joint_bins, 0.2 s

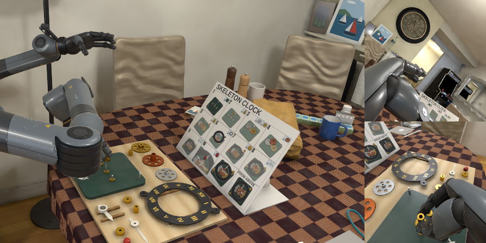R joints 61 70 -58 131 -128 108 -12, 465 -189 99, 52 17 -84, 3 -98 -18, 0, tips 16 35 124, 24 56 125, 6 45 66, -13 42 57. L joints 23 53 -11 109 -77 18 -143, 581 99 358, 21 -98 -3, -94 -19 -30, 96, tips 17 13 122, 29 -106 123, 6 -107 125, -18 -107 121. Torso joints 527. Base. Camera -12 -1092 736, 59 68 -44, 79 -61 11

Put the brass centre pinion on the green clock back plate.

130 128 116 127 124 121 133 1 128 128 128 128 128 128 128 128 128 128 128 128 128 128 128 128 128 128 128 255 128 128 128 128 128 128 128 128 128 128 128 128 129 128 128 128
